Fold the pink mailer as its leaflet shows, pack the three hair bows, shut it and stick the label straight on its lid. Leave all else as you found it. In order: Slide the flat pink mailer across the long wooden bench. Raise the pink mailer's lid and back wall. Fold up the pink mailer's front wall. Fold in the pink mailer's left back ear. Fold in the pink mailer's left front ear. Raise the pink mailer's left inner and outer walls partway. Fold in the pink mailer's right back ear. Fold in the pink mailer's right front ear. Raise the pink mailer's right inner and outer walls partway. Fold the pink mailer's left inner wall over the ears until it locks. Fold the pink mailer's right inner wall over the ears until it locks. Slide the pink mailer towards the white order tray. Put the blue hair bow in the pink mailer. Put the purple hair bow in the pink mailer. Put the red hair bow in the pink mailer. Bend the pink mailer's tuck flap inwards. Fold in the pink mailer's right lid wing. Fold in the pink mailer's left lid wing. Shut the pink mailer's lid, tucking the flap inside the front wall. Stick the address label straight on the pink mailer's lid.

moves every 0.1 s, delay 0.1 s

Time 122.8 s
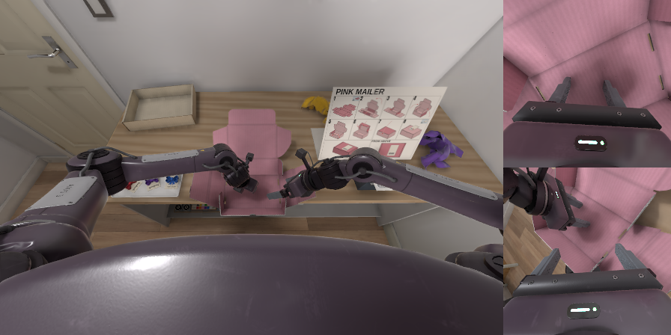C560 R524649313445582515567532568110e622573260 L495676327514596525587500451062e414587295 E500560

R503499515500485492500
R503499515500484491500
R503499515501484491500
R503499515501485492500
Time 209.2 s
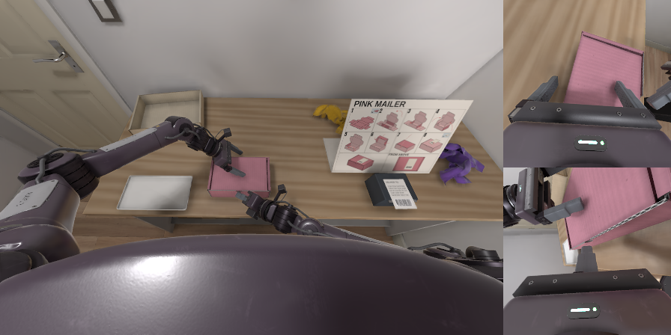C560 R486659310430548554550586489000e603606244 L490659345569573498511487401110e401582289 E500560

R500511501
hold
hold
hold
hold
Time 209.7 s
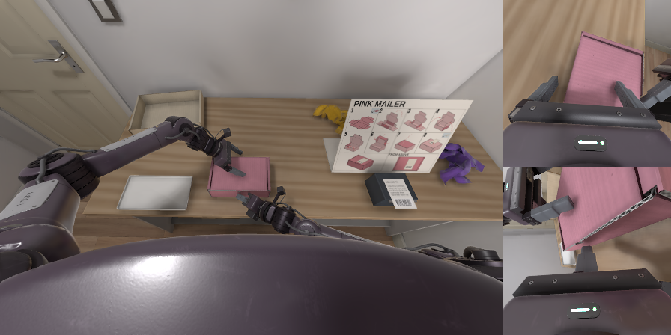C560 R486663310430548554550586489000e601607244 L490659345569572498511486402110e401582289 E500560

hold
R501499499
hold
R501499500
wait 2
R505493493500500500535e508494501 L500490499502500501460
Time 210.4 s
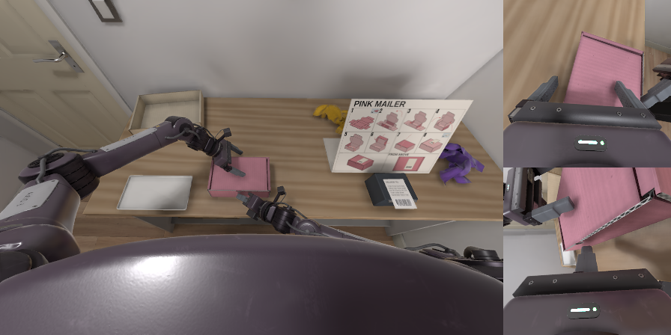C560 R486662310430548554550586489000e601607243 L490659345569572498511486402110e401582289 E500560

R512484488 L499477499501499501460
R523472491501499499500 L497474499498494501460
R532466494503498497500 L493481498493489500500
R537473495506497494500 L491490498490486499460
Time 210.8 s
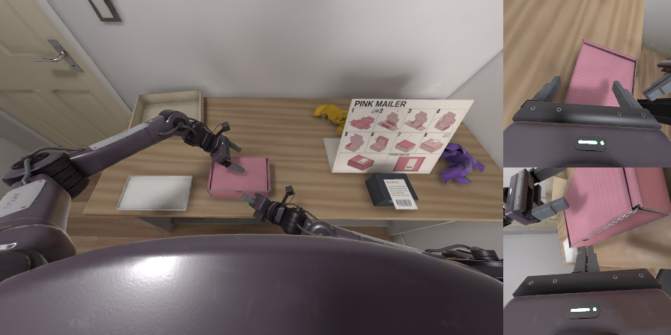C560 R496651306431548553552585491016e612597241 L488650344568573501520482404086e396579286 E500560

R539484496510495490500 L491496500490485500460
R539490496512493488500 L490498500490485500460
R538493496512493488500 L490497499489485499460
R536495496512494488500 L489497499489484499460
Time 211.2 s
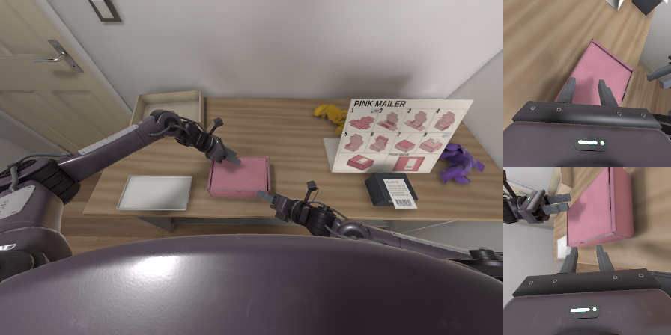C560 R511646305433551555564577507035e621584240 L484649344568573504539469413036e394580284 E500560

R536495495512494488500 L490497498490484499472
R536495495512493488500 L489498499490485500500e494498494
R536495495512493488500 L489498499490485500500e495497496
R536495495511494488500 L489498499490485500500
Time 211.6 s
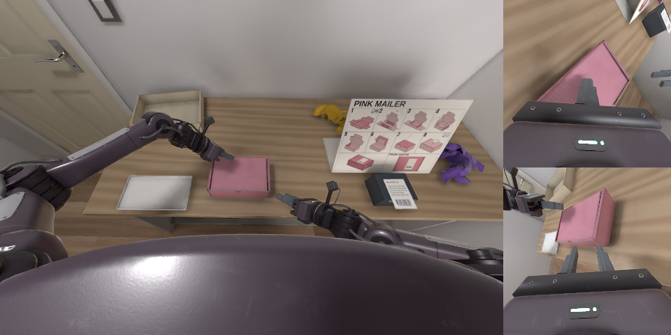C560 R529644303438553558576558529035e629563237 L479648344566574509560455434000e389580279 E500560

R536494496512494488500 L490498499489485499500
R536494496512493488500 L490497499489485499500
R537495495512493488500 L489497499490485500500
R537494496512494488500 L489497499490485500500
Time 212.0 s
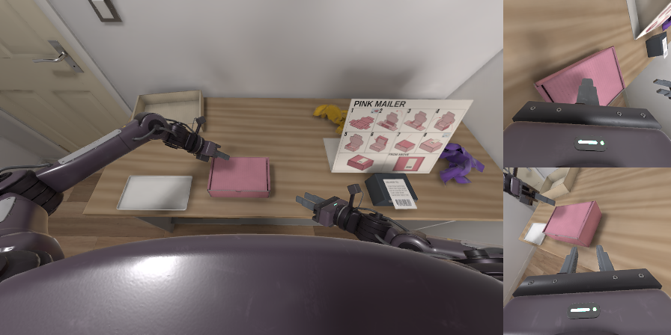C560 R544642301441553561581539544035e630551237 L475647344565575512571446455000e388580277 E500560

R536494496512494488500 L489498498490485499500
R535494496512494488500 L489498499490484499500
R536494495512494488500 L489498499490484500500
R536495495511494488500 L489498498490485500500
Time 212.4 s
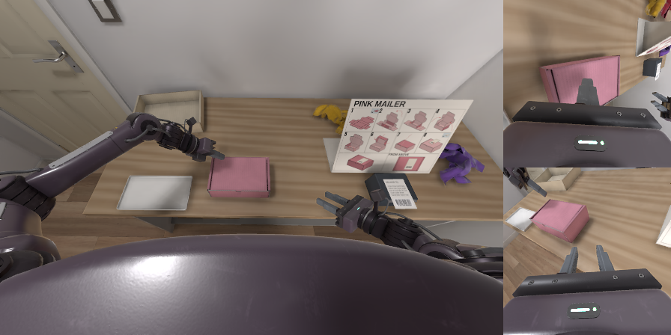C560 R560639300445552565581514557035e629537237 L470646344562577515578440482000e385580274 E500560

R536495496511494487500 L489498498489485499500
R536496496512493487500 L489497499490485499500
R536497496512493488500 L490498498491487500500
R536500495512494488500 L494499498494492500500
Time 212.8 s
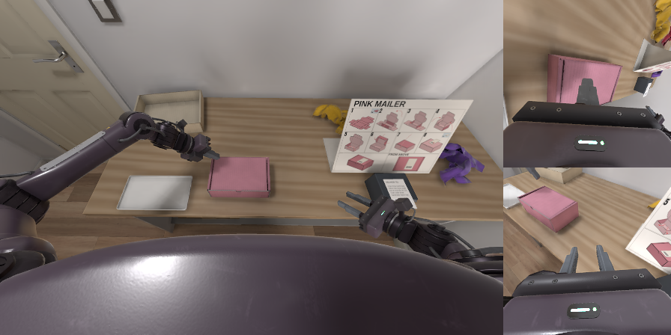C560 R576637298448551568575488566035e628529238 L466645344559579517579439510000e384579271 E500560

R536501495512494488500
R536503495512494488500
R536505495512493488500
R535505496512493488500
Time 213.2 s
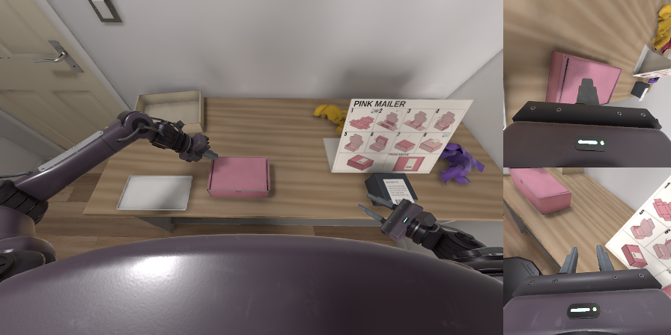C560 R593638296450548573563462568035e627529238 L465645344558580517578440516000e383579271 E500560

R535505496512494488500
R535505496512494488500
R535505495511494488500
R535505495512494488500
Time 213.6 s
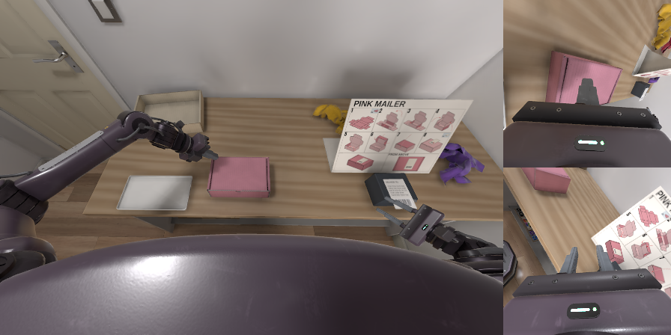C560 R611641294451543576545438564035e629537237 L465645344558580517578440516000e383579271 E500560

R535505496512494488500
R536505496512494488500
R534504496511494488500
R524503496508496491500
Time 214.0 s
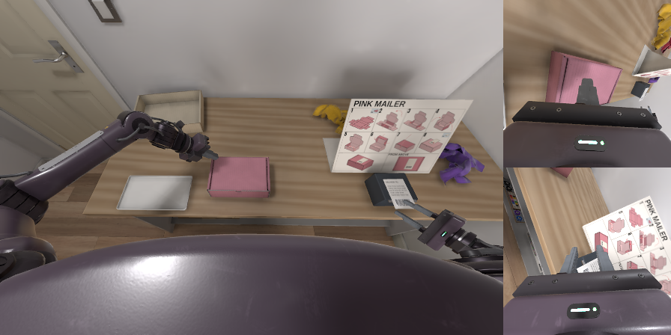C560 R627644293451538578525420555035e630549235 L465645344558580517578440516000e383579271 E500560

R514501497505498495500
R510501498504498496500
R509501498504498496500
R508501499504498496500
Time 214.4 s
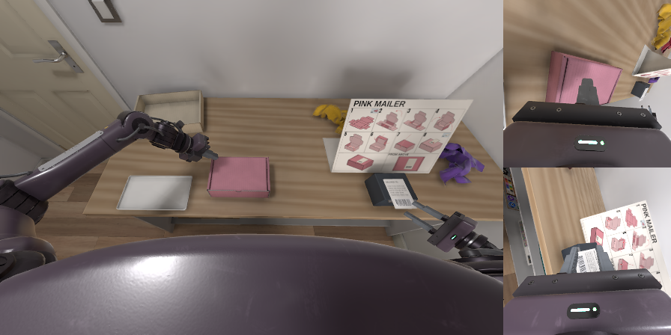C560 R633645292451536579517415550035e630555235 L464645344558580517578440516000e383579271 E500560

R509501499504498496500
R511501499504498496500e499516490
R516502497505497495500e496521482
R522502495506497493500e494529478
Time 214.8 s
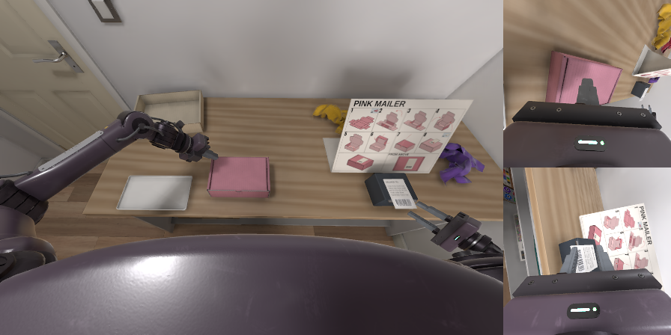C560 R636645292450535579512412546035e629559233 L465645344558580517578440516000e383579271 E500560

R525502494507497492500e490534478
R518508496506498493500e487539483
R511517499505498496500e481542489
R505515500502499498500e485533495
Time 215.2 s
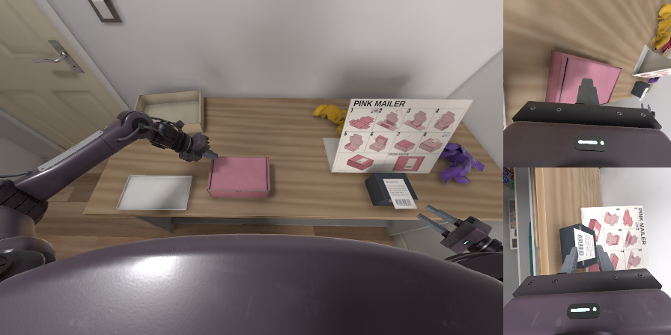C560 R646650291450533580500407538035e622579224 L464645344558580517578440516000e383579271 E500560

R500506499e494513500
R499499500e500501501
hold
hold
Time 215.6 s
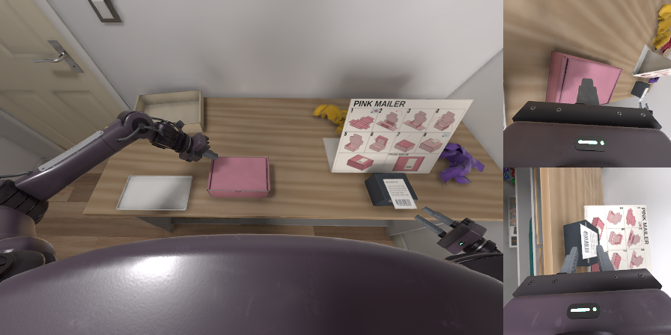C560 R646652290450533580500407538035e621582223 L465645344558580517578440516000e383579271 E500560

hold
L498499499
R498498499 L498499498
hold
hold
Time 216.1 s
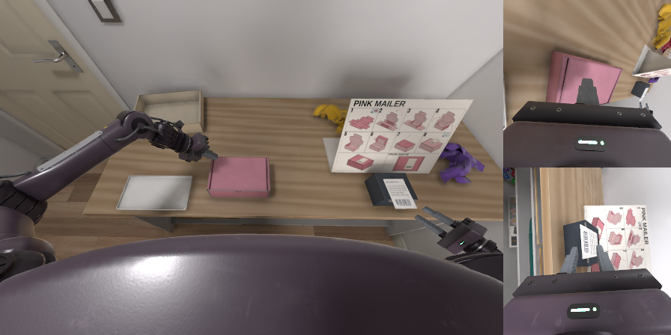C560 R646652290450533580499407538035e621581223 L464645344558580517578440516000e383579271 E500560

R499499499 L499499499
hold
R498500501
R495502505
R492504510e505490502
R491505512e506488502
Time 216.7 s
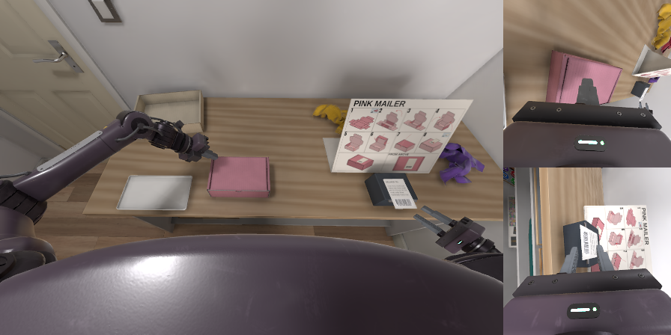C560 R645653292450533580499407538035e621581224 L464645344558580517578440516000e383579271 E500560

R490505511e505491503
R491504511500501500500
R493503509
R496502504
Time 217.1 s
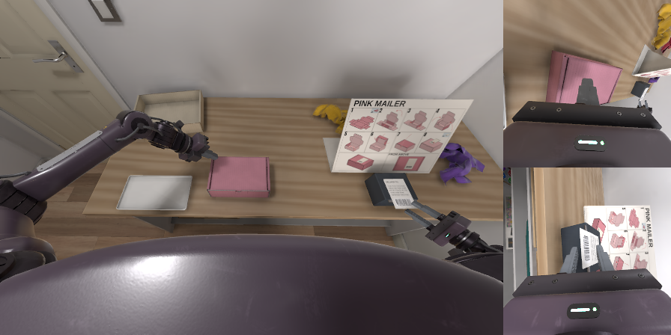C560 R641655298450532580500407537035e624576225 L464645344558580517578440516000e383579271 E500560

hold
hold
R499498499500500500465
hold
hold
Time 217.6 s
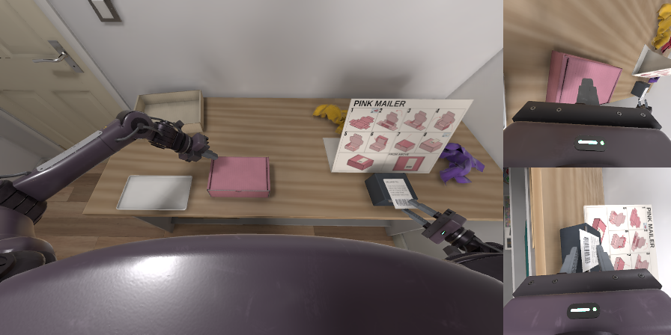C560 R640656299450532580500407537035e624576226 L464645344558580517578440516000e383579271 E500560

hold
hold
hold
hold
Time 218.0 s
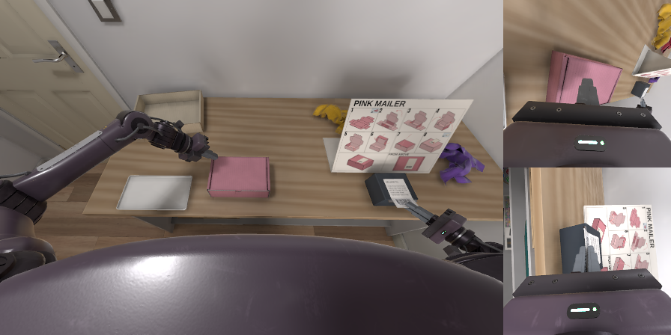C560 R640655299450532581500407537002e624576226 L464645344558580517578440516000e383579271 E500560

hold
R499503498499500500500
hold
hold
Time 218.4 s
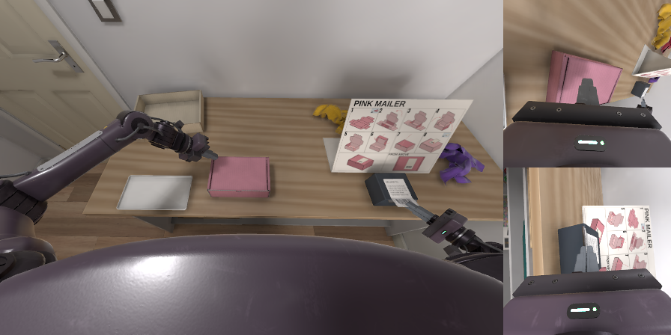C560 R641655299450531581500407536000e624577226 L464645344558580517578440516000e383579271 E500560

R499490500
R498476501
R496463502
R488460503
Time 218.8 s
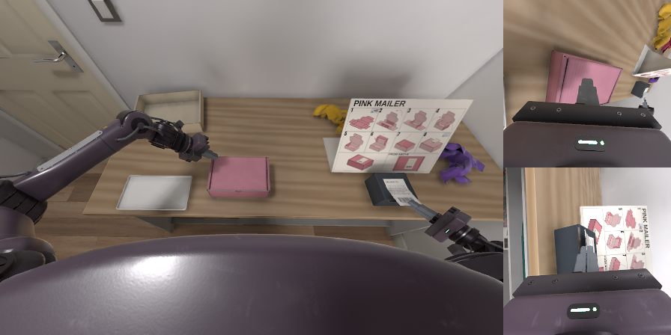C560 R640648299450532581500407537000e627565228 L464645344558580517578440516000e383579271 E500560

R471470506
R455485507
R448495508
R446498508
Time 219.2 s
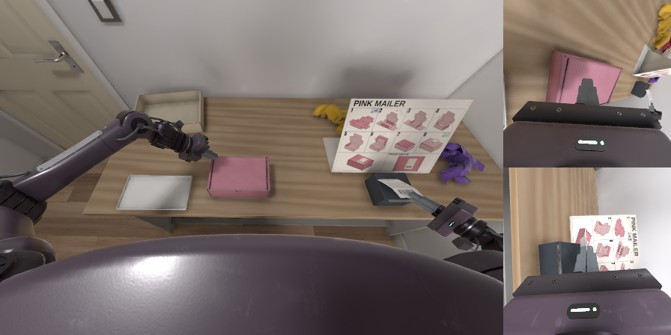C560 R626638303450533581500407537000e630547241 L464645344558580517578440516000e383579271 E500560

R446499507
R447499507
R446499507
R446499508500500500500
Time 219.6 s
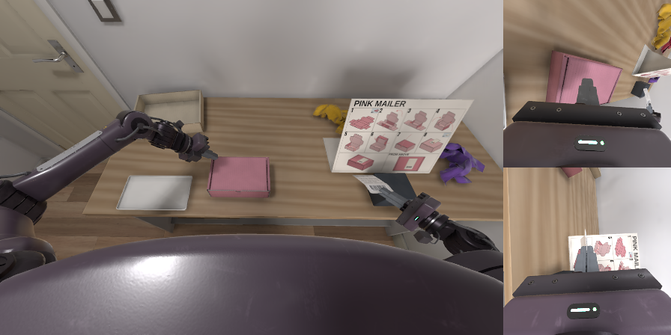C560 R603638307451532581500407537000e629542246 L464645344558580517578440516000e383579271 E500560

R446499508
R447499508
R447499508
R447498507
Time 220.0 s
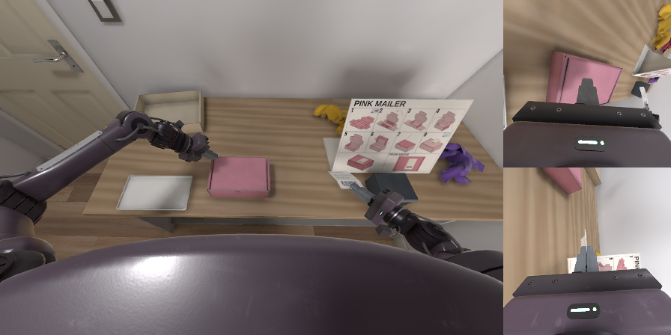C560 R582638310451532581500407537000e629543245 L464645344558580517578440516000e383579271 E500560

R448499507500500500500
R448500508
R448499508
R448499508500500500500e488554464
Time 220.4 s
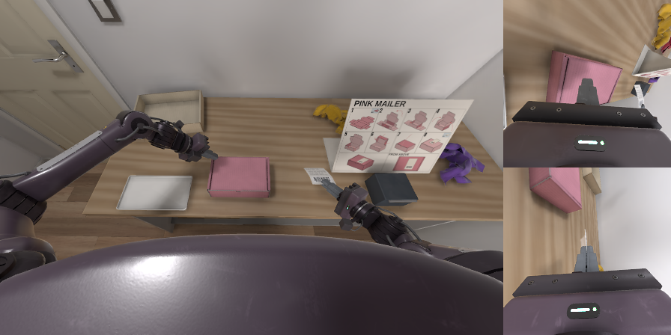C560 R559638314451532581500407537000e630555235 L464645344558580517578440516000e383579271 E500560

R448500508e481559468
R448500508e475559478
R447500508e470557488
R447500508e465555495
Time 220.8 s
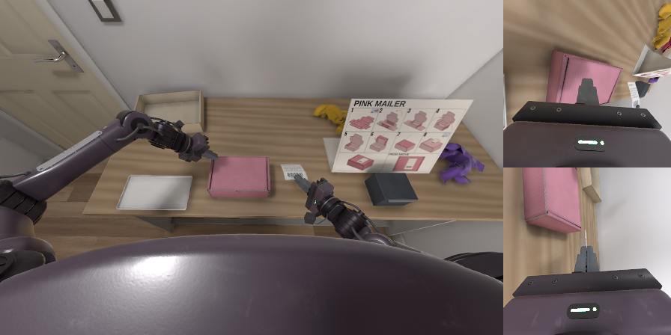C560 R535638319451532581500407537000e622580222 L464645344558580517578440516000e383579271 E500560

R447500508e461552499
R447500508e457548503
R447500507500501500500e454542507
R449500506e455536509
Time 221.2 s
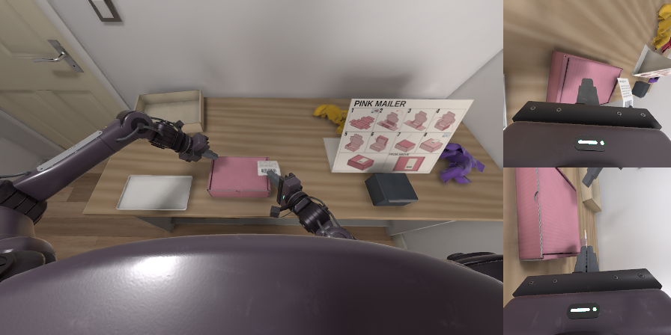C560 R509638324452532581500407537000e600607221 L465645344558580517578440516000e383579271 E500560

R458499505e462527509
R471499504e472517507
R486499502
R497500499
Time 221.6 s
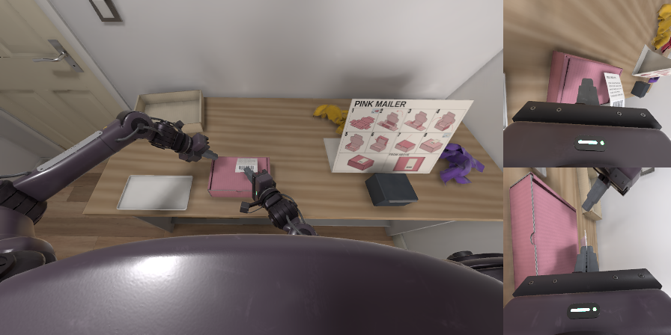C560 R493638326452532582500407537000e589615224 L465645344558580517578440516000e384579271 E500560

hold
hold
hold
hold
